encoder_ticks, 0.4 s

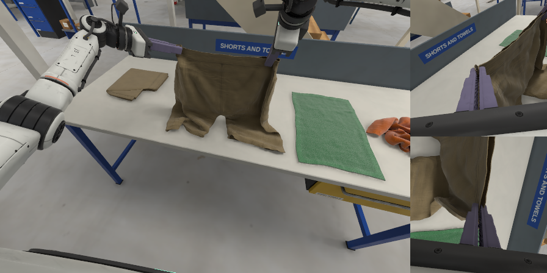R joints 114 9 -121 51 -74 59 -46, 733 -117 1113, 53 2 -85, 84 -9 53, 3. L joints 70 27 -31 42 -86 63 -62, 769 209 1117, 60 -71 -36, -78 -62 -7, 4. Torso joints 400. Base. Head 9 49. Camera 147 12 1366, 65 10 -75, 15 -99 0
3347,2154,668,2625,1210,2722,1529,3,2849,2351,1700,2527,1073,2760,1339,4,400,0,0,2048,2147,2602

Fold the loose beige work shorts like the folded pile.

3362,2171,661,2673,1201,2715,1557,2,2818,2369,1713,2587,1060,2757,1371,0,400,8,0,2051,2146,2602
